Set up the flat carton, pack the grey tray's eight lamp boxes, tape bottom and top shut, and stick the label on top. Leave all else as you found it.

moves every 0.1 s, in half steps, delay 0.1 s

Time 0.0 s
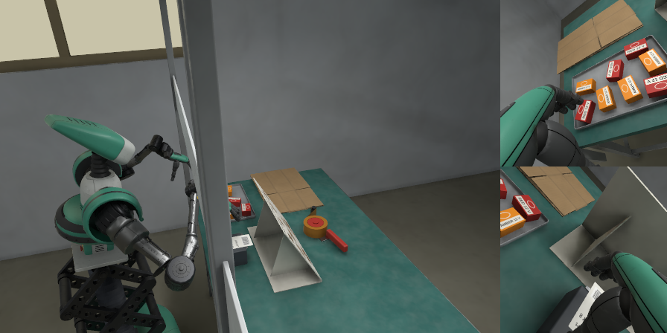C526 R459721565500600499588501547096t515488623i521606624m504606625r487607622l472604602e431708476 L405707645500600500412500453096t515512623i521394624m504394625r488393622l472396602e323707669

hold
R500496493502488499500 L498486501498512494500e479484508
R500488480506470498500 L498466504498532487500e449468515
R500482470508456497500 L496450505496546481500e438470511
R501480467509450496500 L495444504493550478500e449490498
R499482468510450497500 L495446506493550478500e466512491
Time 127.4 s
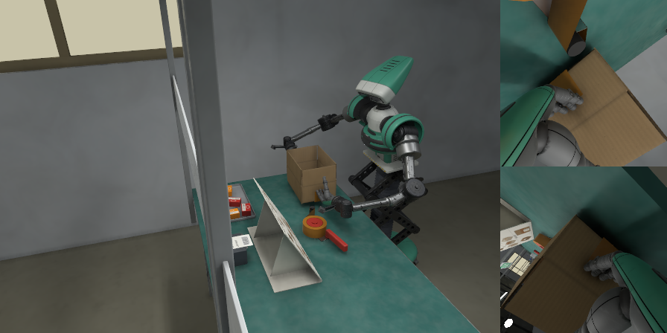C526 R555723720521452415511588453096t515488623i521606624m504607625r488606622l472605602e615709817 L575721635480452585511412453096t515512623i521394624m504394625r487393622l472397603e671717605

Lm500492499
R504504489 L499506508
R504520489e505524486 L500520510
R506528491e507528482 L500530510
R506526491e507524485 L500528510
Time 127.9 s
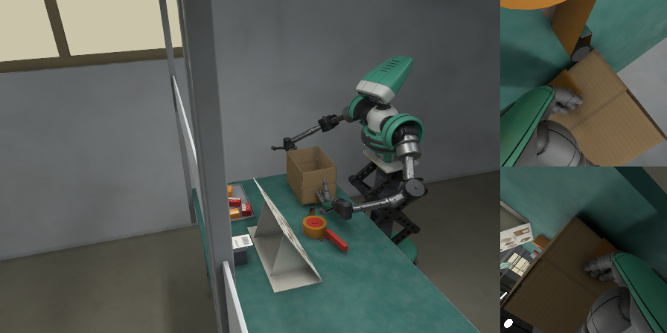C526 R555727720521452415511588453096t515488623i521606624m504606625r488606622l472605602e615712816 L575725635480452585511412453096t515512623i521394624m504392625r487393622l472397603e670718606

R503516490m500507499 L499516508
R504510489 L500510510m501495500
R503502498 L501504502
R500500510m499511499 L503502490
R494498529 L506498471m500491499
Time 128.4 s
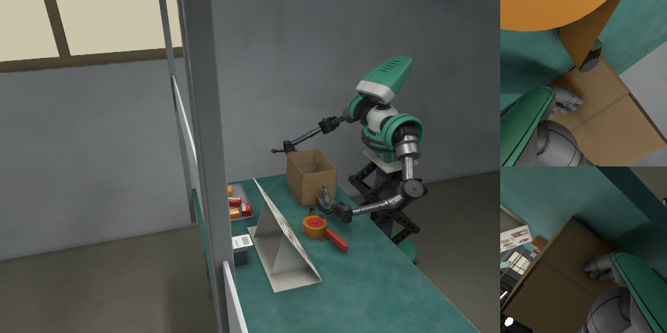C526 R555729721521451416511587452096t515488623i521606624m504608625r488606622l472605602e616713815 L576728634480451585511413452096t515512623i521394624m505391625r487393622l472397603e670719607

R488496548m499506499 L510494450m500497499
R489494546m500496500 L511494454m499504500
R495496524m501494500 L508496477m499506500
R499498506500500500500m501494501
hold
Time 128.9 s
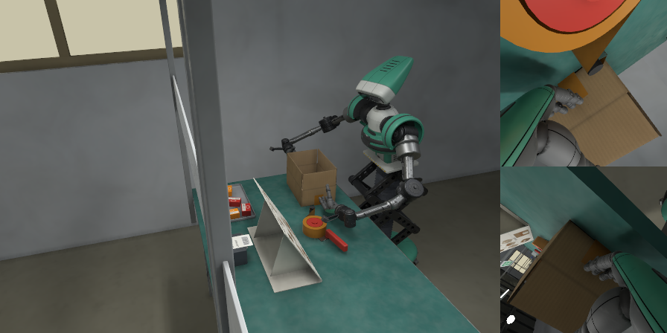C526 R553729728521450416512587451096t515488623i521606624m504608625r488606622l472605602e616712817 L578727627480450584511413451096t515512623i521394624m504392625r487393622l472397603e669717606

hold
Rm500499500 Lm500501500
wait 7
R510482513493500530500t500511502i500490502m500495500r500495500l500496502 L512480499493500530500t500495501i500511501m500507500r500506500l500504502
R518462524485502561500t500516502i500485502m500489500r500489500l501492504 L523462498485500561500t500489501i500516501m500512500r500511500l501509504
R523454528481502576500t500516501i500486501m500488500r500488500l500492504 L528454501480500577500t500487501i500515501m500513501r500511500l501510505e530502497
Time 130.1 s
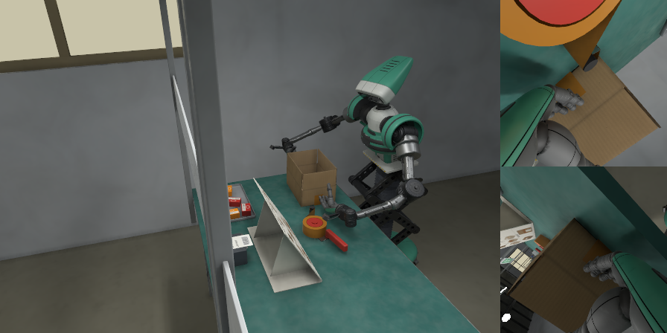C526 R555726730527450418500586448094t515493624i521600625m504604625r488603622l472602603e617712817 L579724627487450586523414454096t515509624i521400625m504397625r487397622l472400604e670718606

R523456525483500577500t500511500i500490500m500488500r500488500l500495503 L528456504480500577500t500487500i500513500m500513500r500511499l500510503
R523462518483500577500t500509500i500491500m500488500r500488500l500495502e521496519 L525460507481502576500t500488500i500513500m500512500r500511500l499512502
R522466513481500576500t500512500i500490500m500488500r500488500l501493503e519500516 L523466511481502576500t500487500i500512500m500512500r500511500l500512501
R522468509480500577500t500512500i500491500m500488500r500488500l501489502e516508505 L522468509481502576500t500487500i500505500m500512500r500512500l500507500
R519470509480498577500i500491500m500489500r500489500l500487501e512514496 L519470506484504576500t500490500i500505500m500510500r500512500l500504500
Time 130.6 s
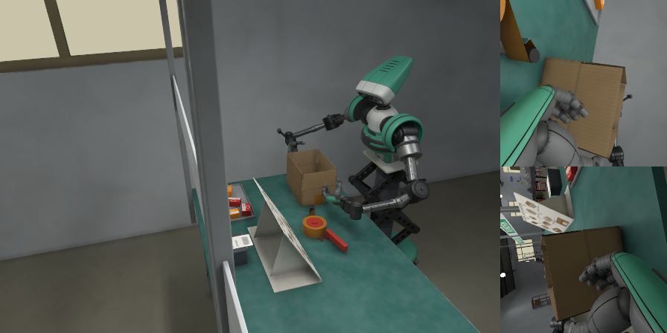C526 R562716735559470425445553435051t515515625i521581626m504582625r488582622l473589609e624712823 L588714629519470594578447467052t515487624i521422625m504419625r487416622l473420609e677721608

R513474508479490575500t500503499i500498499m500498499r500494500e497518482 L514474502486510575500t500497500m500505500r500505500l500503500
R508478507479484573500t500499500i500497500m500498500r500499500l499501500e480520470 L509478498487516574500t500498500m500503500r500505500
R498478507478476571500t500501500i500497500m500499500r500499500l500499500e465518459 L501478494487522574500m500501500
R492476506481472571500t501509499i500492499m500495500l500497500e451508454 L497476492485528573500t500491499i500504500m500503500
R489476506485470571500t500502500i500499500m500497500l500496500 L494474492479532570500t500499500i500501500m501500500e422472495
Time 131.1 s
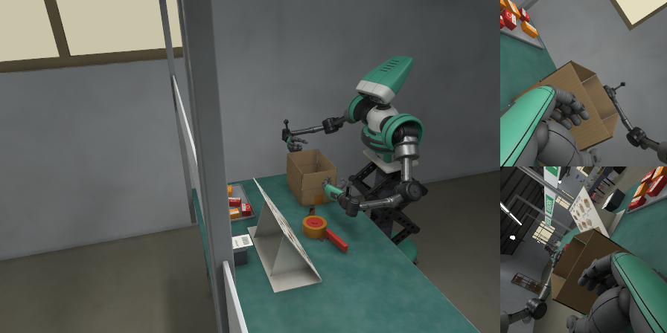C526 R564711737580503439439498420040t515520624i521573626m504576625r488576622l473580609e619715816 L590710628543502590590501457040t515481624i521426625m504426625r487425622l473423609e665722611

R488472504491468572500t500499500i500501500l500497500 L491470492477532567500t500492499i500504500m500502500e433446477
R488468504495468571500 L490466490473532567500t500503500i500498500m500499500e448428464
R488466501498470571500 L488466491470530567500e458426464
R489466498502472573500 L488464494466528565500e471426467
R489464496504474576500 L487464500463524565500e483430470
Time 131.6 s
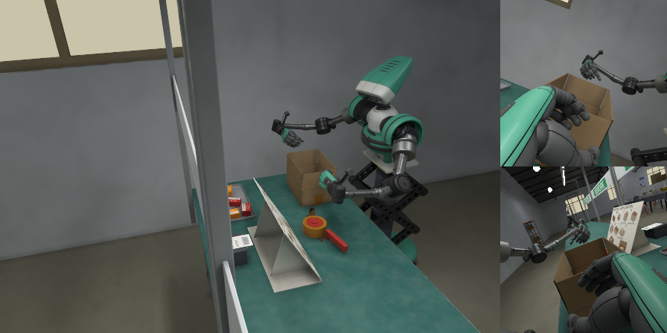C526 R561706739576552461476466409040t515519624i521574626m504574625r488575622l473577609e605709806 L588704625551551569562533429040t515480624i521426625m504426625r487425622l473423609e652706603

R492468489509478576500 L489468506459522565500e495444476
R497472482510480574500 L491472514456518565500e508454477
R502478476511484576500 L491476522455516563500e522462476
R509482468514488577500 L488480531454512562500e526472478
R526488448519492570500 L476490552450510554500e512486489
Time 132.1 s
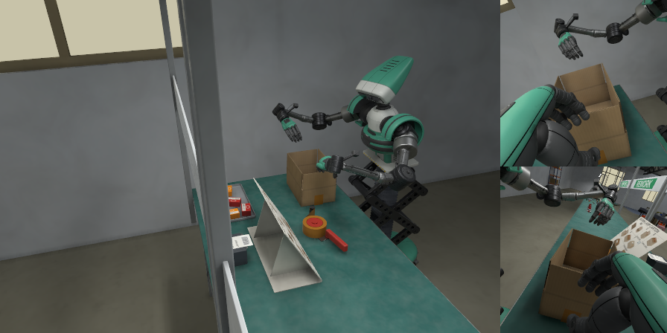C526 R559701734531593478514473405040t515519624i521574626m504574625r488575622l473577609e600700806 L584699627518592534530527409041t515481624i521425625m504426625r487425622l473423609e654694597

R544492428525494561500 L460496574450508544500e484494505
R563496406528498541500 L440506594456508525500e440498527
R572500402527500520500 L432510600468504507500
R550504433516502505500 L451510568482502499500
R519502476506502501500 L479504528
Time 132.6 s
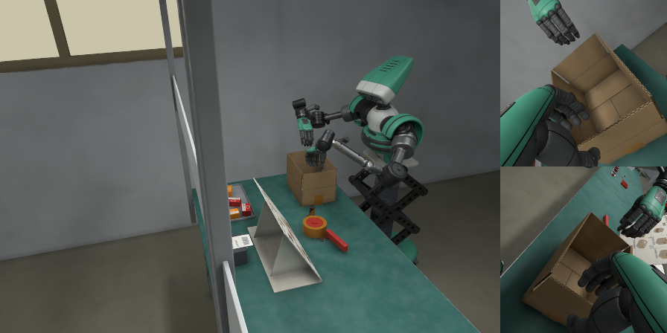C526 R571701715500600500522500403040t515519624i521574626m504574625r488575622l473577609e595697799 L570700646500600500521500402041t515481624i521425625m504425625r487425622l473423609e641693603

L499500506
hold
L503498500
R499500498
L499502498
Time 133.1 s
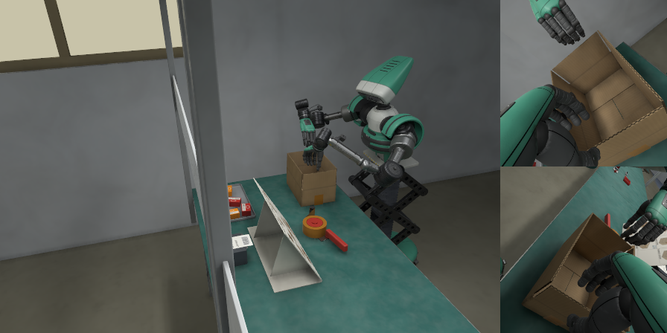C526 R571701715500600500522500402040t515519624i521574626m504574625r488575622l473577609e596697799 L570700647500600500521500402041t515481624i521425625m504425625r487425622l473423609e641693604

hold
L502500499
hold
hold
hold
R502524493500502500500t500505500i500494500m500495500r500495500l500496500 L496524491500502500500t500496500i500505500m500505500r500505500l500504500
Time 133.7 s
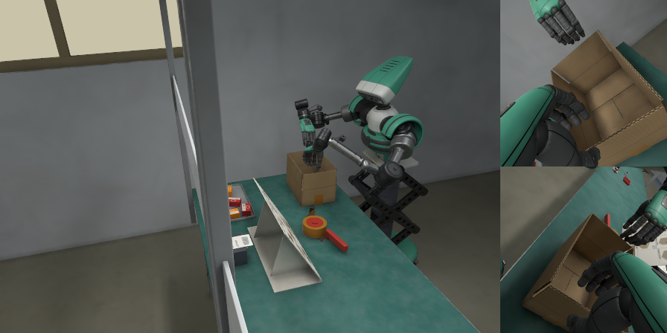C526 R571701715500600500522500402040t515519624i521574626m504574625r488575622l473577609e595697799 L570701647500600500521500402041t515481624i521425625m504425625r487425622l473423609e641693604

R504548485500506500500 L492548486500504500500
R503560488i500494500m500495500r500495500 L493562488500504500500t500496500m500505500r500505500l500504500
R501554494t500504500i500494500m500495500r500495500l500496500 L496556495t500497500i500504500m500505500r500505500l500505500
R500540500t500504500i500494500m500495500r500495500l500496500 L500540500t500497500i500504500m500505500r500505500
R501522502t500504500i500494500m500495500r500495500l500495500 L501522502i500504500m500505500r500505500l500505500
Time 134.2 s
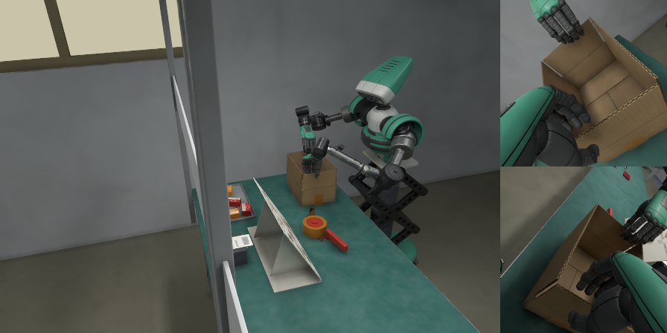C526 R572712712500600500519500402027t515525624i521566626m504567625r488568622l472571610e599703801 L568713645500600500519500402030t515476624i521431625m504432625r487432622l472429609e644698604

R501508502t500504500i500494500m500495500r500495500l500495500 L502508499t500497500i500505500m500505500r500505500l500505500
Rt500504500i500494500m500495500r500495500l500494500 Lt500497500i500504500m500505500r500505500l500505500
Rt500505500i500494500m500495500r500495500l500494500 Lt500497500i500505500m500505500r500505500l500505500
Rt500505500i500494500m500495500r500495500l500494500 Lt500497500i500505500m500505500r500506500l500506500
R502500499t500505500i500493500m500495500r500495500l500494500 Lt499496500i500505500m500505500r500506500l500506500
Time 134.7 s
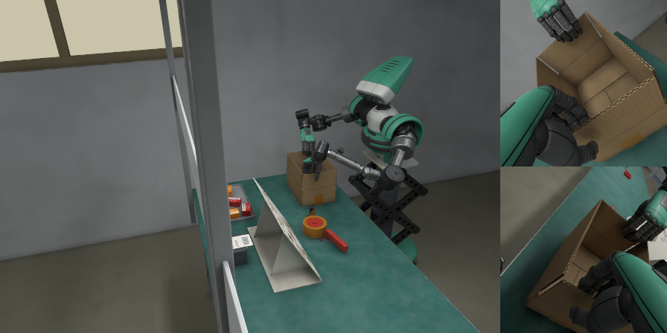C526 R572714713500600500519500402012t515531624i521557626m504560625r488560622l472563610e599703801 L568715645500600500519500402018t516472624i521438625m504440625r487440622l472436609e644698603

Rt500505500m500495500r500494500l500494500 Li500505500m500505500r500506500l500506500
Rt500505500i500499499m500495500r500494500l500494500 Lt500496500i500505500m500505500r500506500l500506500
Rt500505500i500500499m500495500r500494500l500495500 Lt500496500i500505500m500505500l500506500
Ri500501499 Lt500496500i500505500m500504500
Rt500508497i500493498m500499499r500497499l501494500 Lt500496501i500505500r500501499
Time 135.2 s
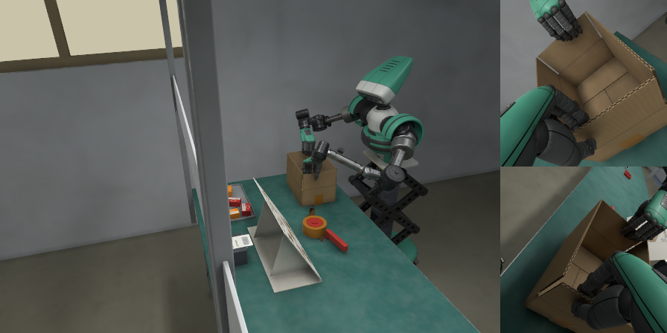C526 R572714712500600500519500402001t515536625i521552626m504553626r488553622l472555610e599703801 L568714645500600500519500402007t515467624i521445626m504447626r487448622l472445610e644698603

Rt501517493i499489496m500498497r500497499 Lt500496501m500501500
Rt502523490i499486495m500496497r501496498 L501498502t500495500
Rl501498499 Lt501492497i499505498m500503498l500504500
Lt502484494i499509496m500506497r501502499
L500500500t502478490i499513494m501507496
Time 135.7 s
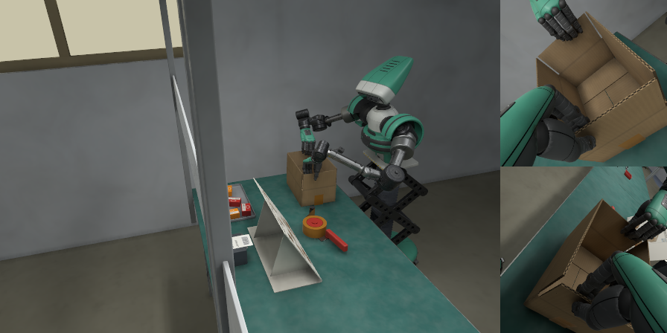C526 R572714712500600500519500402000t516537624i523550626m504551624r488551622l472550610e599703801 L569714645500600500519500402000t515464625i521449626m504449626r487448621l472449610e644698603

Rr500498499l500498499 Lt502479491i499512495l501502499
Lt502479491i498512495m501507497
hold
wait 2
R500484500 L500484500
R500466500 L500466500
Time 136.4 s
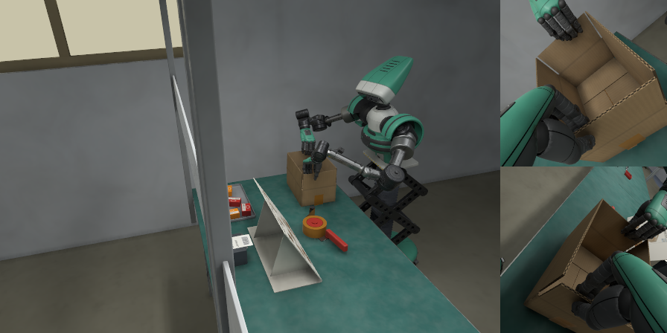C526 R572714712500600500520500402000t516537624i523550626m504551624r488551622l472550610e599703801 L568714645500600500519500402000t515463624i521450625m504450625r488449621l472450609e644698604

R503444498500504500500 L498444497500502500500
R507428492500506500500 L492428493500506500500
R510414483500512500500 L483414487500510500500
R514412475500518500500 L476412481500516500500e451440518
R517438473500518500500t502522491i497487494m500498499r500497499l502498499 L475438479500516500500e459442515
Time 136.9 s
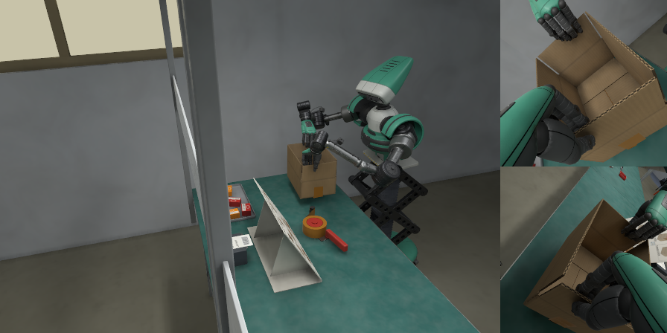C526 R573700711500600500515500401000t516537624i523550626m504551624r488551622l472550610e595697797 L567700643500600500515500401000t515463624i521450625m504450625r488449621l472450609e638692606

R515472474500516500500 L477470479498514501500e474458512
R512494479499514498500 L484496485498512501500e482476509
R508498487498510501500 L487498490498508501500e489482506
R504500495i496486494m500498500r501496498l500499500 L494500495500504500500e494490502
R502498499500502500500
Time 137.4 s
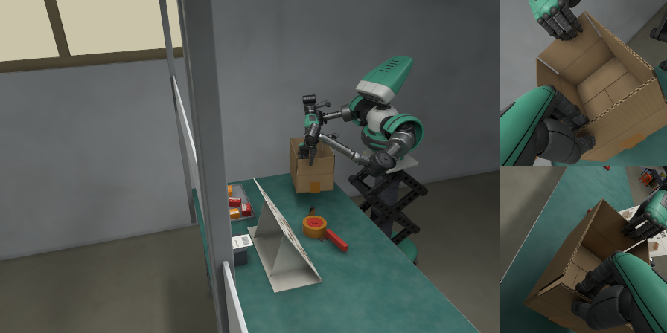C526 R576692705499600500502500400000t516537624i524550625m504551624r487551622l473550609e592693793 L561692639500600500502500400000t515463624i521450625m504450625r488449621l472450609e630682609

hold
Rt500523491i492484493l500498499 L500498500
hold
B501502507
Ri497487495 B503505519
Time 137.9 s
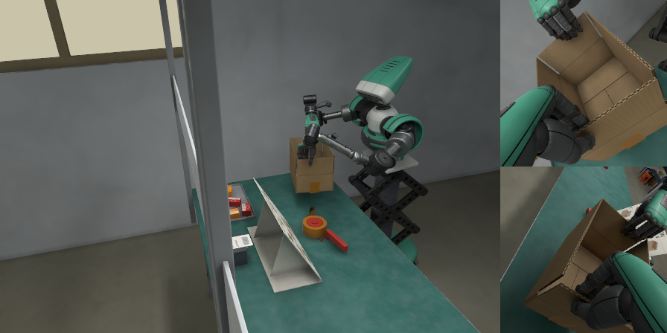C526 R576692705500600500502500400000t516536625i522549625m504551625r487551622l472550609e591693793 L561692638500600500501500400000t515463624i521450625m504450625r488449621l472450609e630682609

R500500497 B505509533
B506513545
Rt503523491i499488495r501497499l502499499 B507517557
B508519567
B509521574
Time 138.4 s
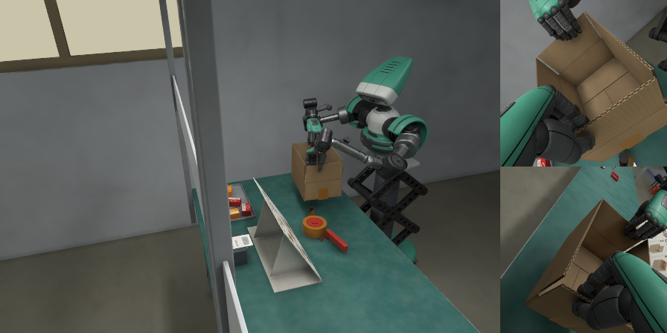C526 R578692682500600500517500402000t515537624i520550625m504551625r488551622l472550609e578693768 L573692615500600500517500401000t515463624i521450625m504450625r488449621l472451609e649682593

Rt504524490i500489495l502499500 B510522577
B510523579
B510522578
B509521574
B508519568
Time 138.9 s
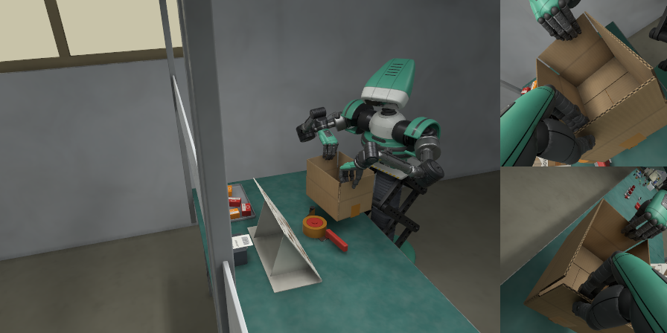C526 R589692646500600500541500409000t515537624i518550625m504552625r488551622l472551610e568693734 L600692580500600500540500409000t515463624i521450625m504450625r488449621l472451609e676682579

B507517559
Rt504523491r500496498l500498499 B506513548
B505510535
B503506521
hold
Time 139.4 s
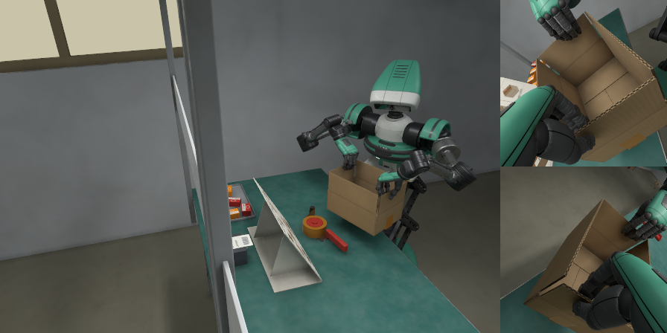C526 R604692620500600500559500419000t515537624i518550625m504552625r487551622l471551609e566693701 L629692557500600500558500419000t515463624i521450625m504450625r488449621l472451609e703682572

hold
hold
hold
hold
R505498496500504500500 L498500494500502500500
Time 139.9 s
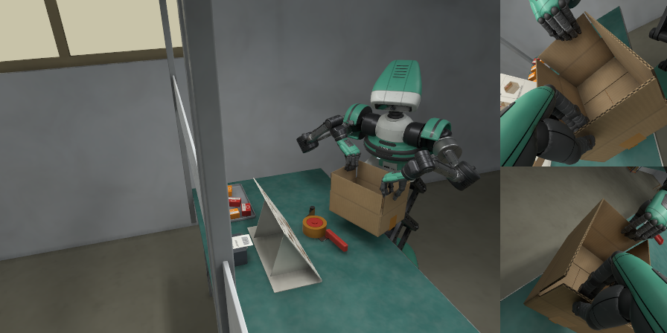C526 R604692620500600500559500419000t515537624i518550625m504552625r487551622l471551609e566693701 L630692557500600500559500419000t515463624i521450625m504450625r488449621l472451609e704682572

R510504493500508500500 L494504489500506500500r499500500l502501500e490486500
R513528488500512500500 L492528479500510500500e488488501
R517556483500514500500 L490556473498512501500e486500501
R517582483500514500500 L490582473500512500500
R512590486500512500500 L492590479500510500500
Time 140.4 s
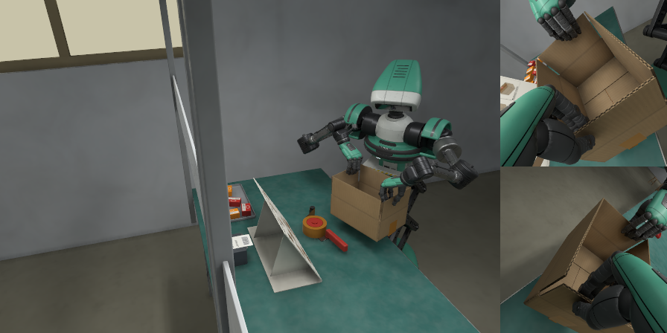C526 R607700617500600500553500415000t515537624i518550625m504552625r487551622l471551609e568698702 L628700553500600500552500415000t515463624i521450625m504450625r487449621l473450610e700682573

R508576494 L494578489
R503554500i501489496m500497498l500499500 L499556498r501501500l500502499
R501528502 L501528502497500500500
hold
hold
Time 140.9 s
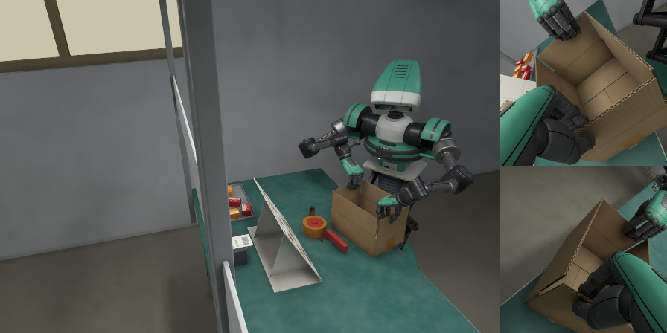C526 R609714616500600500550501413000t515538624i519551626m504552625r487552622l471551610e569703705 L627714551500600500549500413000t515463624i521450625m504450625r488449621l472451609e700686574

hold
Rt503517494i500491497m501498499r501497498 Lt502484494i500508497m500505498l500501500
Rt501506498i500497499m500499500r500499500l500499500 Lt501494498i500503499m500502499l500501500
Rt500499500i500501500m500501500r500501500l500501500 Lt500501500i500499500m500499500r500499500l500499500
Rt500499500i500502500m499502500r500502500l500502500 Lt500501500r500498500l499498500
Rt500499500i500504501m500503500r500502500l500501499 Lt500501500i500498500m500498500r500497500l499498500
Rt500499500m500503500r500503500l500503500 L500500500t500502500i500498500m500497500r500497500l500497500
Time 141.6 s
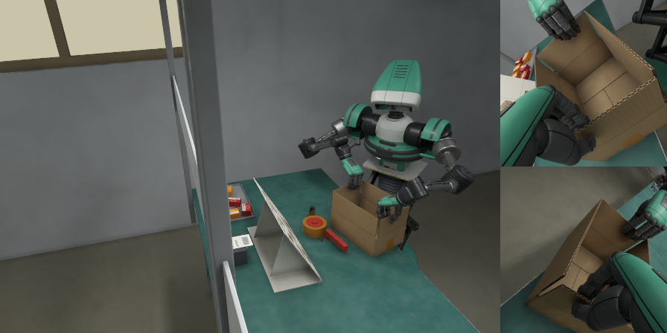C526 R609714616500600500549500413003t515535625i520551626m503554625r487553622l472552610e569703705 L627714550500600500549500413003t515465624i521448626m504448626r488447621l471450609e700686574

Rt500496499i499507500m500506500r500507500l500507500 Lt500505500i500492500m500492500r500493500l500493500
Rt500490499i500518498m500511500r501507499l500514500 Lt500511500i500487500m500488500r500489500l500485500
Rt500492500i501517498m500510500r500511500l500511500 Lt500515500i500483500m500485500r500484500l500482500
Rt501496500i502511499 Lt500513500i500484500m500487500r500488500l500482500
Ri501502501l501505500 Lt500507500i500490500m500489500r500489500
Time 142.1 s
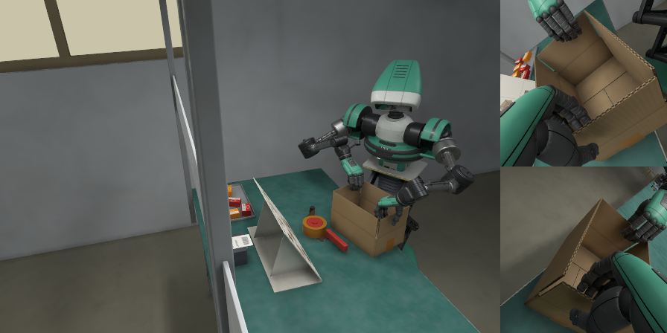C526 R608715616500600500549501413026t515526624i520568624m504565625r488565622l472565609e569703705 L627715550500600500549500413034t515479624i521430626m504432625r488431621l472430610e700686574

Ri501498501 Lt500501500m500494500l501493500
hold
Lt500499500
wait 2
R500494500 L500494500
R501466502 L500466500
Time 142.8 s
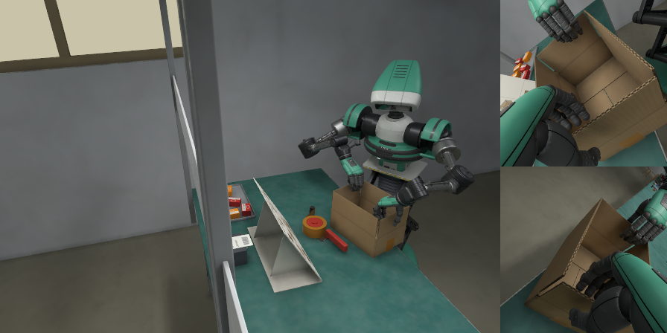C526 R608714616500600500549501413024t515527624i521566625m504566625r487567622l473569609e569703705 L627714550500600500549500413040t515481624i521426626m504426625r488425621l473423610e700686574

R497440502 L503438498
R479434508500508500500 L517428485
R453450517500518500500 L537440465
R420484529500532500500 L564470438500498500500
R396516537500544500500 L577498423
